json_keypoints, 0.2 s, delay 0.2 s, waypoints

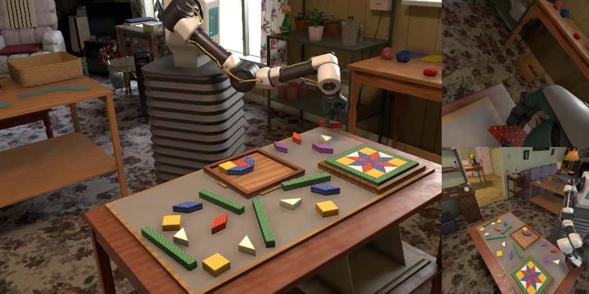R 576 -93 61, 0 0 -100, 3 100 0, 23, tips 15 28 124, 23 64 124, 6 69 125, -10 40 60, -21 40 54. Base. Camera 863 -1629 656, -39 82 -41, 91 41 -5
{"arm": {"points": [575.3, -92.6, 180.5, 575.1, -114.5, 60.6, 576.3, -71.1, 60.5], "thumb": [15.3, 28.2, 124.0], "index": [23.3, 64.5, 124.4], "middle": [6.1, 69.0, 125.1], "ring": [-9.5, 39.8, 59.5], "little": [-21.0, 39.7, 53.9]}, "base": [0.0, 0.0, 0.000]}

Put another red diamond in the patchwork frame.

{"arm": {"points": [549.6, -151.5, 204.2, 544.6, -164.5, 84.1, 554.4, -137.2, 84.3], "thumb": [14.9, 37.6, 121.8], "index": [23.0, 62.3, 123.8], "middle": [6.0, 62.3, 123.2], "ring": [-9.6, 39.9, 58.1], "little": [-21.0, 40.7, 51.9]}, "base": [0.2, 0.2, 0.000]}
